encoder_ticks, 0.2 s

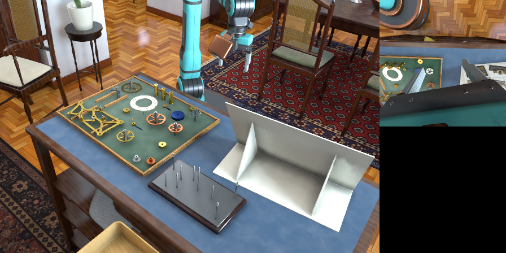R joints -51 -6 96 0 87 41, 405 418 234, 3 3 -100, -17 99 3, 91. Base. Camera 1453 914 820, -66 -43 -61, -57 82 3
1471,1977,3145,2045,3040,2514,91,0,0,2048

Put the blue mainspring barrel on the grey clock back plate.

1544,1958,3213,2040,2966,2357,85,0,0,2048
